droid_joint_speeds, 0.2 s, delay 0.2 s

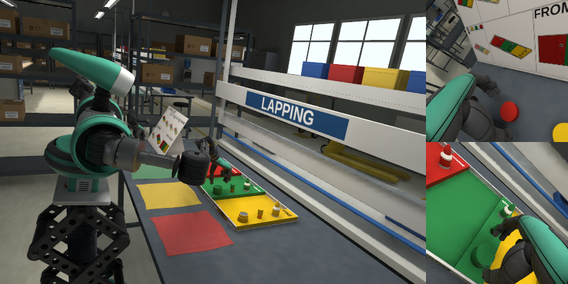R joints 89 29 -89 97 50 -71 67, 560 -15 942, 0 1 -100, 99 13 0, 60, tips 15 9 124, 24 84 125, 7 84 125, -10 41 62, -22 40 56. L joints 53 118 -78 101 67 -37 65, 297 693 914, 0 0 -100, -54 -84 0, 68, tips 15 -5 124, 24 -88 125, 6 -89 125, -10 -40 66, -22 -39 59. Torso joints 262. Base. Camera 0 -1164 1491, 39 88 -27, 92 -37 11

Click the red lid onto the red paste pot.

[0.02, 0.52, 0.09, 0.54, 0.08, -0.12, -0.01, 0.37, 0.000, 0.000, 0.000, 0.000, 0.000, 0.000, 0.000, 0.000, 0.000, 0.000, -0.001, 0.005, 0.000, 0.000, 0.000, 0.00, 0.00, 0.00, 0.00, 0.00, 0.00, 0.00, 0.29, 0.000, 0.000, 0.000, 0.000, 0.000, 0.000, 0.000, 0.000, 0.000, 0.000, 0.000, 0.000, 0.000, 0.000, 0.000, 0.000, 0.000, 0.000, 0.00]
